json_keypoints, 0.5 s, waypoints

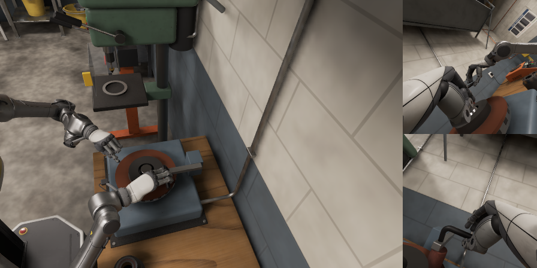R 718 -178 157, 72 34 -61, 64 0 77, 25, tips 15 30 135, 25 71 136, 6 73 135, -11 72 131. L 563 -23 117, 49 -59 -64, -41 49 -76, 0, tips 23 -48 86, 19 -52 134, 6 -47 80, -11 -43 71. Camera 611 -716 998, 27 63 -73, 95 -29 10
{"right": {"points": [631.3, -218.5, 229.6, 703.1, -177.6, 139.7, 732.2, -177.4, 174.4], "thumb": [15.2, 30.2, 134.6], "index": [24.8, 71.0, 135.9], "middle": [6.4, 72.5, 135.2], "ring": [-11.2, 72.1, 131.4]}, "left": {"points": [503.8, 47.0, 194.3, 558.6, -18.4, 109.3, 566.9, -28.3, 124.6], "thumb": [22.6, -48.0, 86.5], "index": [18.6, -51.6, 134.5], "middle": [6.3, -46.9, 80.2], "ring": [-10.8, -43.4, 71.3]}}

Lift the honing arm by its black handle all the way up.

{"right": {"points": [653.1, -208.6, 211.4, 731.8, -167.8, 129.6, 747.3, -167.7, 148.2], "thumb": [17.1, 40.7, 134.6], "index": [24.8, 57.3, 135.1], "middle": [6.4, 62.3, 135.2], "ring": [-11.2, 62.0, 131.4]}, "left": {"points": [504.0, 47.0, 194.1, 558.8, -18.4, 109.1, 567.1, -28.3, 124.4], "thumb": [22.7, -47.9, 87.0], "index": [18.4, -51.3, 134.7], "middle": [6.2, -46.6, 80.2], "ring": [-10.9, -43.2, 72.1]}}
